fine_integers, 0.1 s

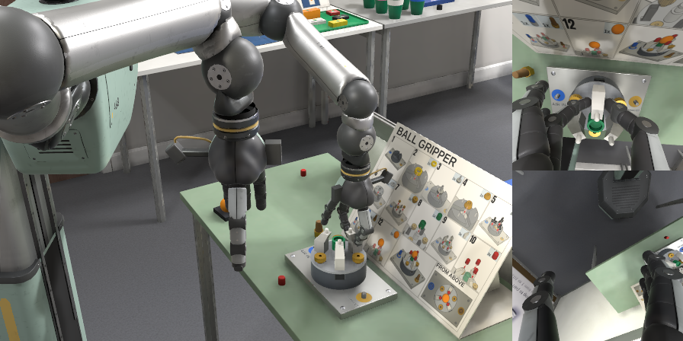R 361 -303 396, 0 0 -100, 0 100 0, 126, tips 0 -75 145, 23 74 147, 0 74 147, -23 74 147. L 556 123 103, 0 1 -100, 49 -87 -1, 17, tips 0 18 145, 23 -78 145, 0 -16 146, -23 -82 144. Base. Camera 440 -1092 897, -6 88 -46, 100 5 -4
36077,-30306,39578,-7,-31396,-21,12610,0,-7533,14508,2303,7365,14673,0,7365,14673,-2303,7365,14673,55579,12327,10255,-30269,-7863,-52,1682,0,1811,14464,2303,-7848,14493,0,-1641,14643,-2303,-8161,14401,0,0,0

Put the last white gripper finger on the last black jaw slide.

36092,-30304,39579,-7,-31396,3,12610,0,-7528,14510,2303,7360,14675,0,7360,14675,-2303,7360,14675,55398,12258,11046,-30247,-7930,-44,1956,0,2011,14465,2303,-7813,14509,0,-1837,14643,-2303,-8144,14420,-2,-8,-1
